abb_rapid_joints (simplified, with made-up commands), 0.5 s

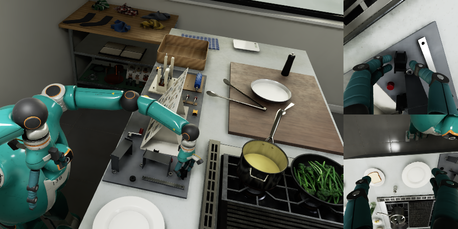R joints 4 143 42 93 -31 107 127, 277 -265 405, 0 0 -100, 0 100 0, 126, tips 0 -75 146, 12 74 147, -12 74 147. L joints 99 34 -88 41 -76 86 -96, 625 183 54, 0 0 -100, -53 -85 0, 36, tips 0 27 145, 12 -26 147, -12 -26 146. Torso joints 485. Base. Camera 637 -720 1078, -8 78 -62, 98 19 10
T_ROB_R: MoveAbsJ [3.5,143.0,41.8,93.2,-31.2,107.5,127.5], v10, fine, tool0;
T_ROB_R: g_MoveTo 126.1;
T_ROB_R: Set_thumb [0.0,-74.9,145.6];
T_ROB_R: Set_index [11.5,73.6,146.7];
T_ROB_R: Set_middle [-11.5,73.6,146.7];
T_ROB_L: MoveAbsJ [98.7,34.3,-87.8,40.8,-75.7,85.7,-96.1], v10, fine, tool0;
T_ROB_L: g_MoveTo 36.3;
T_ROB_L: Set_thumb [0.0,27.2,145.2];
T_ROB_L: Set_index [11.5,-26.4,146.5];
T_ROB_L: Set_middle [-11.5,-26.2,146.2];
Set_torso [485.3];
Set_base [0.0,0.0,0.0];

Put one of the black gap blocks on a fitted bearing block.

T_ROB_L: g_MoveTo 23.9;
T_ROB_L: Set_thumb [0.0,20.5,145.2];
T_ROB_L: Set_index [11.5,-18.3,146.5];
T_ROB_L: Set_middle [-11.5,-19.7,146.2];
Set_base [0.0,0.1,0.0];
